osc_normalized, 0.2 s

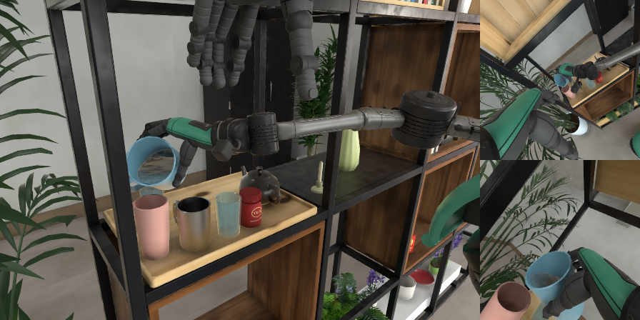R 571 339 207, 55 39 -74, 63 38 68, 88, tips 15 -9 124, 20 97 126, 4 92 126, -13 89 122, -28 91 108. L 244 355 393, 0 0 -100, -100 0 0, 96, tips 15 12 123, 21 -106 124, 4 -106 125, -13 -107 122, -28 -104 102. Camera 1 565 429, 75 -56 -35, -60 -80 0

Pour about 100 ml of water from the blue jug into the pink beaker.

[-0.006, 0.010, -0.010, -0.058, -0.067, 0.002, -0.51, 0.000, 0.000, 0.000, 0.000, 0.000, 0.000, 0.000, 0.000, 0.000, 0.000, 0.000, 0.000, 0.000, 0.000, 0.000, 0.000, 0.000, 0.000, 0.000, 0.000, 0.000, -1.00, 0.000, 0.000, 0.000, 0.000, 0.000, 0.000, 0.000, 0.000, 0.000, 0.000, 0.000, 0.000, 0.000, 0.000, 0.000]
